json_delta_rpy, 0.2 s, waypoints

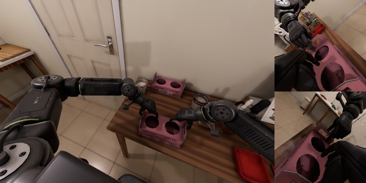R 436 -66 113, 0 7 -100, 2 100 7, 48, tips 13 -2 103, 13 81 104, 5 37 62, -8 34 55, -18 32 51. L 428 86 113, 0 -7 -100, -12 99 -7, 48, tips 13 2 103, 12 -81 104, 5 -36 62, -8 -33 55, -18 -33 50. Base. Head 22 45. Camera 129 31 599, 65 27 -71, 38 -93 0

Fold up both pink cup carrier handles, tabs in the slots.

{"right": {"position": {"x": 0.0, "y": 0.2, "z": 0.0}, "grip": 0.59, "thumb": {"thumb_x": -0.6, "thumb_y": 1.1, "thumb_z": -0.4}, "index": {"index_x": -0.1, "index_y": 0.0, "index_z": 0.0}, "middle": {"middle_x": -0.2, "middle_y": -0.2, "middle_z": 0.3}, "ring": {"ring_x": -0.2, "ring_y": 0.0, "ring_z": 0.2}, "little": {"little_x": 0.3, "little_y": 0.0, "little_z": -0.2}}, "left": {"position": {"x": 0.1, "y": -0.2, "z": 0.0}, "rotation": {"roll": -0.1, "pitch": -0.1, "yaw": 0.1}, "grip": 0.57, "thumb": {"thumb_x": 0.0, "thumb_y": -2.2, "thumb_z": 1.0}, "index": {"index_x": -0.2, "index_y": -0.3, "index_z": -0.2}, "middle": {"middle_x": 0.0, "middle_y": -0.2, "middle_z": -0.1}, "ring": {"ring_x": 0.0, "ring_y": 0.0, "ring_z": 0.1}, "little": {"little_x": 0.4, "little_y": 0.0, "little_z": -0.8}}}
